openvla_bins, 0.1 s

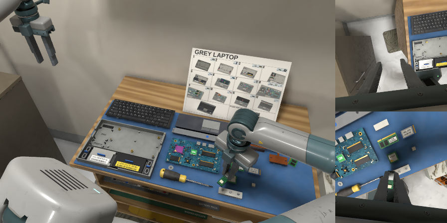R 210 216 873, 1 70 72, 67 53 -53, 14. L -450 -192 944, 1 70 71, 96 19 -19, 52. Base. Camera 1696, 0 -70 -72

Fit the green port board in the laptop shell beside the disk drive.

110 124 134 128 115 115 17 128 128 128 128 128 128 103 128 128 128
